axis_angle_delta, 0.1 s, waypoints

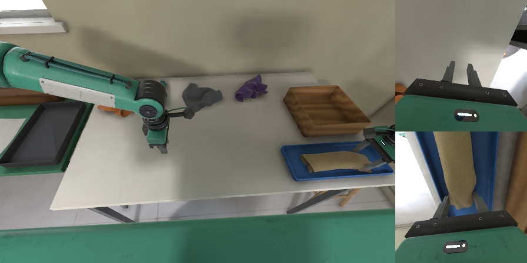R 379 -615 38, 0 0 -100, 100 3 0, 58. L 433 92 95, 0 0 -100, -100 5 0, 31. Head -3 53. Camera 128 -6 573, 60 -3 -80, -5 -100 0

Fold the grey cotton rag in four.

right position: 0.1 0.1 1.4; rotation: -0.71 0.70 0.08 0.4
left position: -0.1 0.0 0.0; rotation: -0.90 0.42 -0.11 0.3
